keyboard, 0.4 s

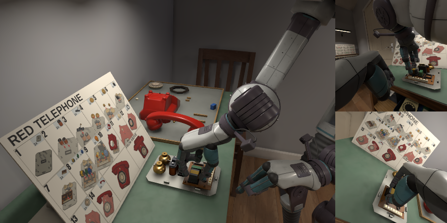R 80 459 537, -3 100 5, -94 -5 32, 14, tips 22 34 153, 23 83 155, 9 55 80. L 199 458 470, -70 70 14, 66 57 50, 0, tips 29 -54 100, 26 -59 153, 8 -54 93. Base. Camera 503, 0 44 90, 100 -1 0

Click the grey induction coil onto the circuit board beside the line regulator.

R> r18 middle -1 0 6
